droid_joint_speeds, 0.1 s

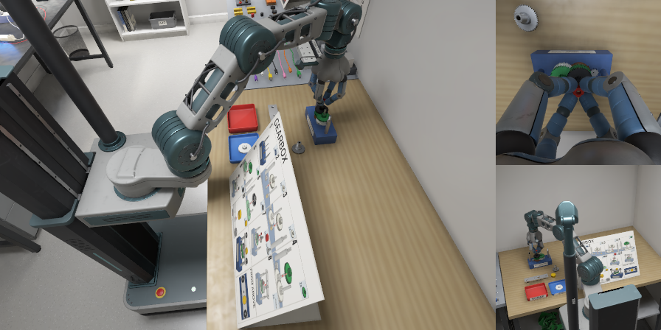R joints 8 -36 43 59 0 79 -17, 656 215 977, 0 0 -100, 70 71 0, 11, tips 0 -15 158, 16 0 158, 0 15 157, -15 0 157. Torso joints 579. Base. Camera 372 -467 1553, 1 61 -80, 99 -9 -5

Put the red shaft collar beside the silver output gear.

[0.43, -0.44, -0.46, 0.77, 0.00, -0.30, 0.01, 1.00, 0.000, 0.000, 0.000, 0.000, 0.000, 0.000, 0.000, 0.000, 0.000, 0.000, 0.000, 0.000, 0.000, 0.000, 0.000, 0.00]
